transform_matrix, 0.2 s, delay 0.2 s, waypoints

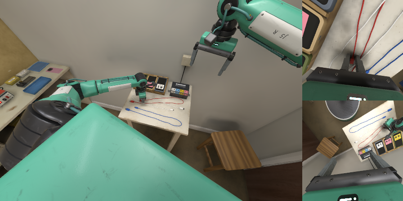R 574 67 1211, 0 0 -100, 0 100 0, 110. L 515 383 812, 0 0 -100, -74 -67 0, 18. Camera 117 43 1508, 50 33 -80, 55 -84 0
right matrix: -1.000 0.000 -0.002 0.574 0.000 1.000 -0.001 0.067 0.002 -0.001 -1.000 1.211; gripper: 0.110
left matrix: 0.668 -0.745 0.003 0.515 -0.745 -0.668 -0.004 0.383 0.004 0.000 -1.000 0.812; gripper: 0.018

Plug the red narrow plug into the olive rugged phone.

right matrix: -1.000 0.000 -0.001 0.574 0.000 1.000 -0.001 0.067 0.001 -0.001 -1.000 1.211
left matrix: 0.668 -0.744 0.001 0.510 -0.744 -0.668 -0.005 0.390 0.005 0.003 -1.000 0.810
